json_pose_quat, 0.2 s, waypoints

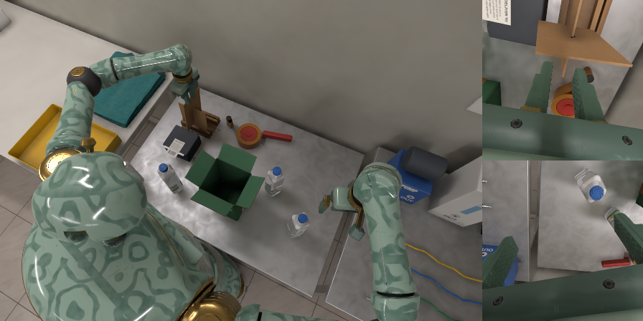R 456 -321 1132, -1 0 -100, -57 82 1, 110. L 512 352 970, -2 -2 -100, 98 22 -2, 24. Base. Camera 147 -249 1887, 29 28 -91, 65 -76 -2
{"right": {"position": [0.456, -0.321, 1.132], "rotation": [0.002, 0.297, -0.955, -0.002], "gripper": 0.110}, "left": {"position": [0.512, 0.352, 0.970], "rotation": [0.002, -0.626, -0.780, 0.013], "gripper": 0.024}, "base": [0.000, 0.000, 0.000]}

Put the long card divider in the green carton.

{"right": {"position": [0.456, -0.322, 1.131], "rotation": [0.002, 0.297, -0.955, -0.003]}, "left": {"position": [0.523, 0.344, 0.943], "rotation": [0.001, -0.625, -0.780, 0.011]}}
